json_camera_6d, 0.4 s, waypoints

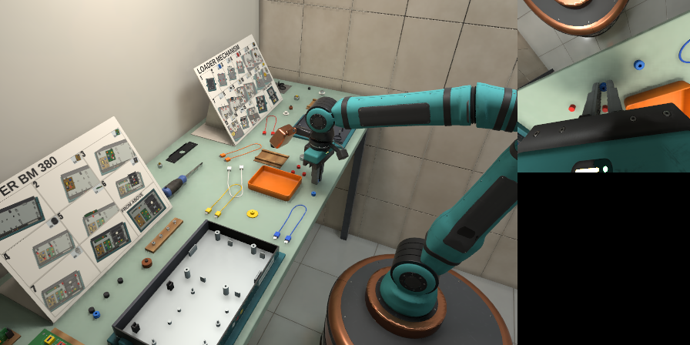R 182 19 1240, 0 81 59, -60 47 -65, 12. Base. Camera 1613, 0 -81 -59
{"arm": {"position": [0.182, 0.019, 1.240], "rotation": [0.803, 0.350, -0.483, -0.597, 0.474, -0.648], "gripper": 0.012}, "base": [0.000, 0.000, 0.000]}

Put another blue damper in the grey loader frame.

{"arm": {"position": [0.185, -0.009, 1.229], "rotation": [0.803, 0.350, -0.483, -0.597, 0.474, -0.648], "gripper": 0.000}, "base": [0.000, 0.000, 0.000]}
